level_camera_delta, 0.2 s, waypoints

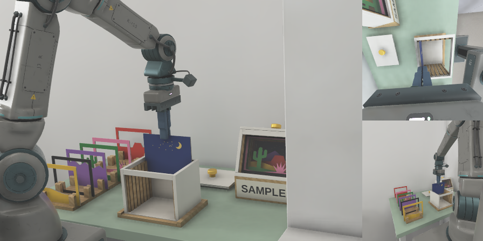R -65 363 1370, 0 100 -1, -47 0 -89, 2. Base. Camera 1420, -2 23 97, 100 7 0

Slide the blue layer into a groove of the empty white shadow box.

R500566500502500503499 B500500501
